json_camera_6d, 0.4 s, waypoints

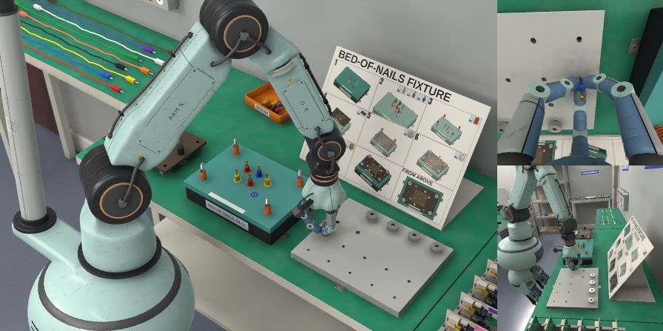R 168 141 1755, 5 77 64, -31 -60 74, 7, tips 0 -10 146, 11 6 146, -11 6 146. Base. Camera 2081, -5 -77 -64
{"arm": {"position": [0.168, 0.141, 1.755], "rotation": [-0.949, 0.238, -0.207, -0.311, -0.597, 0.739], "gripper": 0.007, "thumb": [0.000, -0.010, 0.146], "index": [0.011, 0.006, 0.146], "middle": [-0.011, 0.006, 0.146]}, "base": [0.000, 0.000, 0.000]}

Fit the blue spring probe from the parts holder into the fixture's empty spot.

{"arm": {"position": [0.165, 0.106, 1.727], "rotation": [-0.954, 0.230, -0.194, -0.296, -0.601, 0.743], "gripper": 0.000, "thumb": [0.000, -0.001, 0.142], "index": [0.000, 0.000, 0.140], "middle": [0.000, 0.000, 0.141]}, "base": [0.000, 0.000, 0.000]}
